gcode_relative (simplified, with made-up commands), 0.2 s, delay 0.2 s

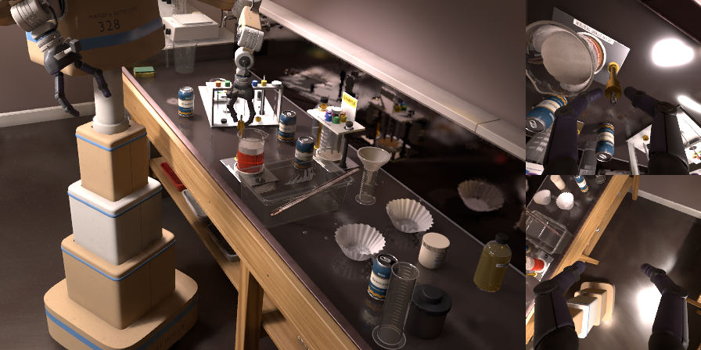R 415 -420 486, 54 17 -82, 3 -98 -18, 84, tips 0 -51 146, 0 50 146. L 359 294 171, 0 0 -100, -100 -1 0, 31, tips 0 24 146, 0 -24 147. Base. Camera 1450 -1269 1059, -46 73 -50, 82 56 7

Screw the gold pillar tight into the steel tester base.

T1 G91 G1 X0.0 Y0.0 Z0.0 A0.0 B0.0 C0.0 S84.4
T2 G91 G1 X-0.1 Y0.3 Z0.2 A0.0 B-0.1 C0.2 S31.7
